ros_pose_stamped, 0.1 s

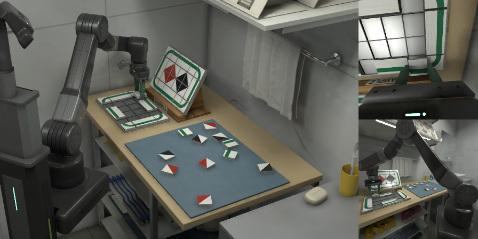R 682 18 44, 0 0 -100, 59 81 0, 47. Base. Camera -1330 -1089 1215, 79 36 -50, 42 -91 2
pose: {position: {x: 0.6818, y: 0.0178, z: 0.0438}, orientation: {x: -0.310, y: -0.951, z: 0.001, w: 0.002}}
gripper: {position: 0.0472}
base: {forward: 0.0000, left: 0.0000, turn_left: 0.000}

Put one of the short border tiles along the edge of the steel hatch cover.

pose: {position: {x: 0.6809, y: 0.0172, z: 0.0440}, orientation: {x: -0.310, y: -0.951, z: 0.001, w: 0.002}}
gripper: {position: 0.0373}
